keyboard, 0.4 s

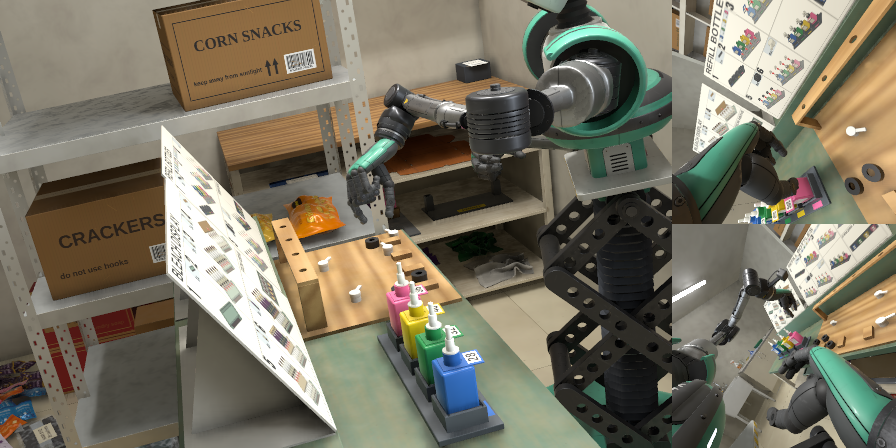R 286 523 1657, 45 1 -89, -89 1 -45, 51, tips 15 14 124, 24 80 126, 6 80 125, -10 40 66, -21 39 60. L -13 507 1404, 8 90 -42, 96 4 26, 21, tips 15 -22 125, 15 -72 126, 7 -43 74, -10 -41 66, -22 -39 59. Base. Camera 707, -6 34 94, 99 17 0

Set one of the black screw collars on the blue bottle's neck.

R> x1 L> d1 r2 i2 q2 j1
